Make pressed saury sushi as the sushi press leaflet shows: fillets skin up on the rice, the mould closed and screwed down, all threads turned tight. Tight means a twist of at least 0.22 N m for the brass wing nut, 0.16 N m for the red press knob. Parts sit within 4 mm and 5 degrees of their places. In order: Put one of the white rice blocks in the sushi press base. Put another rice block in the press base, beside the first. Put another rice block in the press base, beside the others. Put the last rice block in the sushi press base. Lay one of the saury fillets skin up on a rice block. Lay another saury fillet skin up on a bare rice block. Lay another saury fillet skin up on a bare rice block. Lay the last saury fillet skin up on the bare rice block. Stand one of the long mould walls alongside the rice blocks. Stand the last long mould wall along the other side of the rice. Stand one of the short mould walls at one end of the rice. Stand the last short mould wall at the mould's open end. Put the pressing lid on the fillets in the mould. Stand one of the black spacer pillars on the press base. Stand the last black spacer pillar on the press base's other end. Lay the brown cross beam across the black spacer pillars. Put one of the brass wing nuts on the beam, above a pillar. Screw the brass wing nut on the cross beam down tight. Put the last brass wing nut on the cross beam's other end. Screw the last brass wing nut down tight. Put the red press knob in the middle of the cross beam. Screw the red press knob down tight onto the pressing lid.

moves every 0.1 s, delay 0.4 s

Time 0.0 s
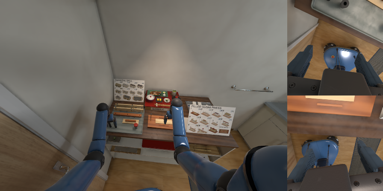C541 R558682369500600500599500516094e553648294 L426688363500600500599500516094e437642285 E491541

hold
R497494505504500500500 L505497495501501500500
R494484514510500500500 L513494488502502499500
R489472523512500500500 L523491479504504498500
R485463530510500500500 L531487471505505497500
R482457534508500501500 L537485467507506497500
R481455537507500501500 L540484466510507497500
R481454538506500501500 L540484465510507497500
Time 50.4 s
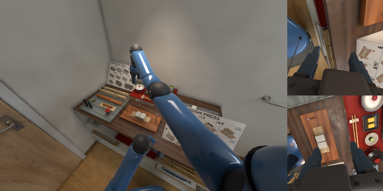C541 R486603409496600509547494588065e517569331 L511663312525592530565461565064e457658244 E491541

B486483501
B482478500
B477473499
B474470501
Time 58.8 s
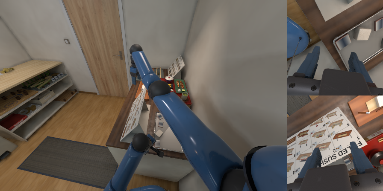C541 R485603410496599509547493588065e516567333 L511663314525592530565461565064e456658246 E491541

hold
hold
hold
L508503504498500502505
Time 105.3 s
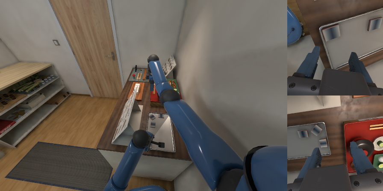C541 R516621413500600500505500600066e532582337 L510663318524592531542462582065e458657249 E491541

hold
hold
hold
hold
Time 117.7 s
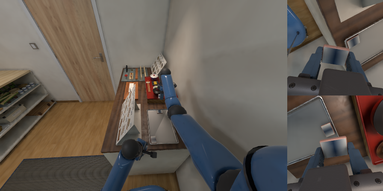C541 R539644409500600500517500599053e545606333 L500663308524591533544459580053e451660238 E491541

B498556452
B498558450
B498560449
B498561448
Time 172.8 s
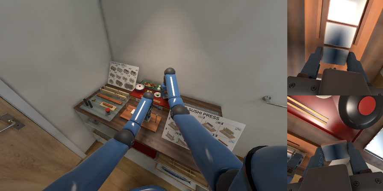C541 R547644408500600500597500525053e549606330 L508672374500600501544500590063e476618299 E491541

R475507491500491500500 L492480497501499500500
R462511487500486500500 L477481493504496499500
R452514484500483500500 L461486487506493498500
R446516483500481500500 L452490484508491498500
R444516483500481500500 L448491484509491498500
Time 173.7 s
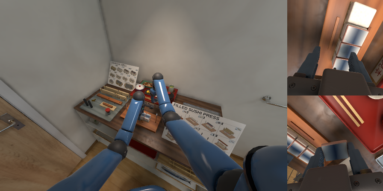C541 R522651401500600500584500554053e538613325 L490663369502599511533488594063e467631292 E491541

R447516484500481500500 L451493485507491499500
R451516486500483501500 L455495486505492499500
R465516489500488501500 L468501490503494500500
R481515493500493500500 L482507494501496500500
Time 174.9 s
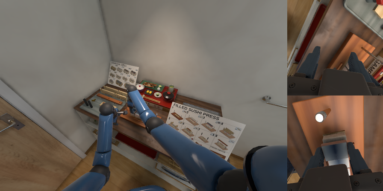C541 R477668389499600500544500590053e515615316 L449659358501594535507465593063e446650271 E491541

R500507499
R500511498
R500508498500500500500
R501502498
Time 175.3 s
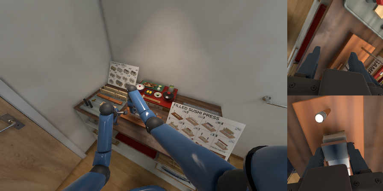C541 R477668389499600500544500590053e515615317 L449659358501594535507465593063e446650271 E491541

hold
hold
hold
hold
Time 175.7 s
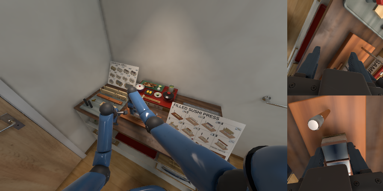C541 R477672389500600500544500590053e515614317 L449659358501594535507465593063e446650271 E491541

R501499497
R501499496
hold
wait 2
R501499498500500500511
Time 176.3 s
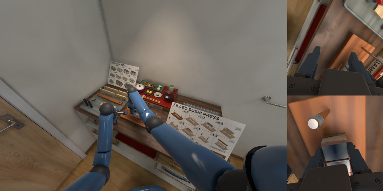C541 R477672389499600500544500590053e515614317 L449659358501594535507465593063e446650271 E491541

hold
hold
hold
hold
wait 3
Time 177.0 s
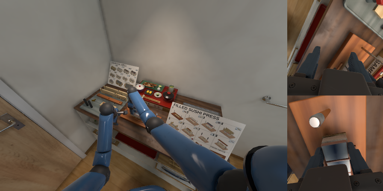C541 R477672389499600500544500590062e515615316 L449659358501594535507465593063e446650271 E491541

R501498498 L500498499
R501494497e499487504 L500494499e500493503
R501487497e499480504 L501488499e500486502
R501481498e499474504 L501482499e500480502
R501476497e499473504 L500477498e500478504
R501473497e499473504 L500474498e500477505
R501475498e499472504 L500475499e500477505
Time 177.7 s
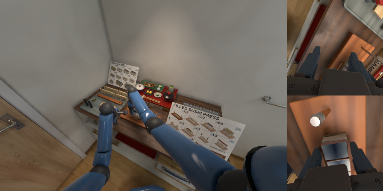C541 R477672389500600500544500590064e515615316 L449659358501594535507465593063e446650271 E491541

R501478498e499472504 L500478499e500478504
R501480498e499473504 L500480499e500478503
R501480498e499472504 L500480499e500478502
R501478498e499471504 L500479499e500478503
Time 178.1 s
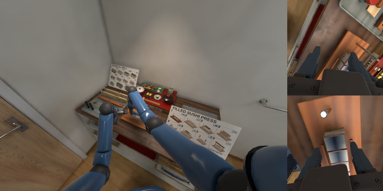C541 R477670389500600500544500590064e515615316 L449658358501594535507465593063e446650272 E491541

R501479498e499472504 L501479498e500478503
R501479498e499472504 L501479498e500478503
R501479497e499472504 L500480499e500478502
R500478497e499472504 L500479499e500477503
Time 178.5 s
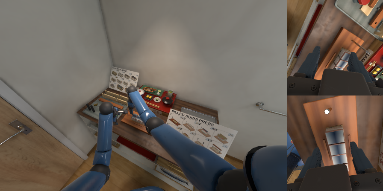C541 R477670389500600500544500590064e515615316 L449657358501594535507465593063e446650272 E491541

R500479498e499472504 L500479499e500478503
R501482498e499472504 L500482499e500479502
R501487498e499475504 L500488499e500482500
Re499483504 L500495498e500490501
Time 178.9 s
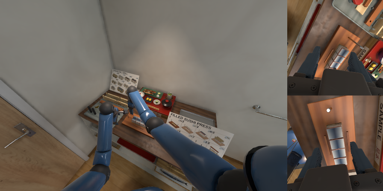C541 R477670389499600500544500590064e515615316 L449657358501594535507465593063e446650272 E491541

R501498497
hold
hold
R501499498
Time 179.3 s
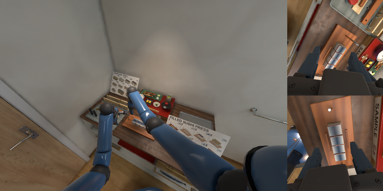C541 R477672389499600500544500590064e515615316 L449659358501594535507465593063e446650271 E491541

L501499499
R508498494501501500500
R518496488503503501500
R527495483505504502500
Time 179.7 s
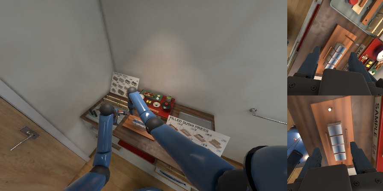C541 R477672389499600500544500590064e515615316 L449659358501594535507465593063e446650271 E491541

R533494479506505502500
R539493476507506502500
R544492474507506503500
R546492472508506503500
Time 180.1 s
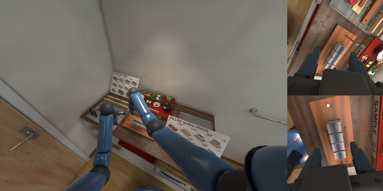C541 R481671387499600502546498589064e518622313 L449659358502594535507465593063e446650270 E491541

R546492472509507503500 L500499499
R545492474509507503500
R543493475508507502500
R535498479506505501500
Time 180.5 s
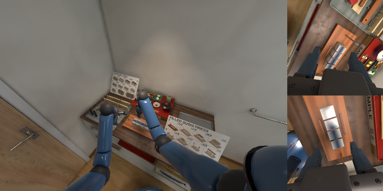C541 R497668377495599513553492584064e529640300 L449659358502594535507465593063e446650271 E491541

R523505486503503501500
R512507492500502500500
R505504497
hold
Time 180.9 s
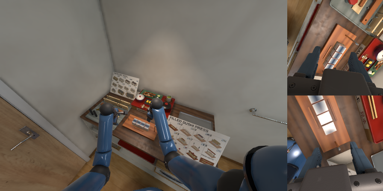C541 R517665366493596527562483576064e540651284 L449659358502594535507465593063e446650271 E491541

hold
hold
R500500498
hold
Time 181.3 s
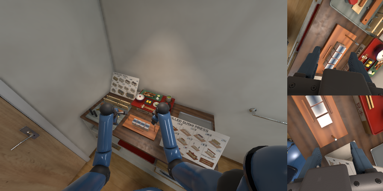C541 R524667362493595529565482574064e543654279 L449659358501594535507465593063e446650271 E491541

hold
R499501499
hold
R500500499 L500500499
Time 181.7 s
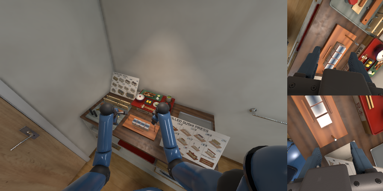C541 R524667362493595529565482574064e543654278 L449659358501594535507465593063e446650271 E491541

hold
hold
B500503496
B500508489
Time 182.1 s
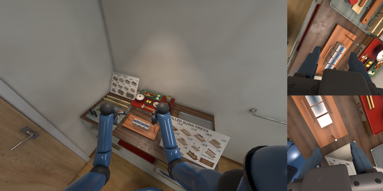C541 R523667362493595529565482574064e544654278 L449659358501594535507465593063e446650271 E491541

B500514481
B500520474
B500526467
B499531461
B500536453
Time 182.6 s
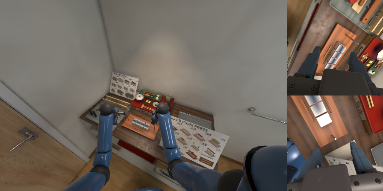C541 R523667362493595529565482574064e543654278 L449659358501594535507465593063e445650271 E491541

B502540447
B503544441
B502548436
B502551431
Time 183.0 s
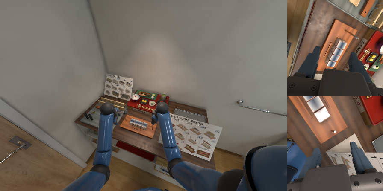C540 R523667365493595529565482574064e542654282 L448659361501593535507465593063e445650275 E491541

B502554428
B502556425
B503559422
B504560420
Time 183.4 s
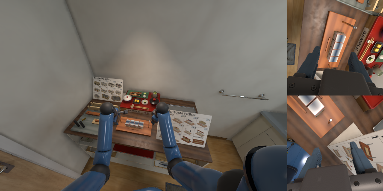C541 R523667364493595529565482574064e543654281 L448659360501594535507465593063e445650273 E491541

B504561419
B503561419
B503560420
B503559420
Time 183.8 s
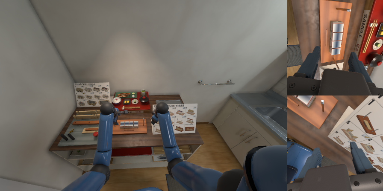C541 R523667365493595529565482574064e542654282 L448659361501594535507465593063e445650275 E491541

B503558422
B502556425
B502554428
B502551432
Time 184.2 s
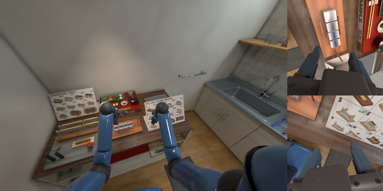C541 R523667364493595529565482574064e543654282 L449659360501594535507465593063e446650274 E491541

B502548436
B501544442
B501539447
B501534454
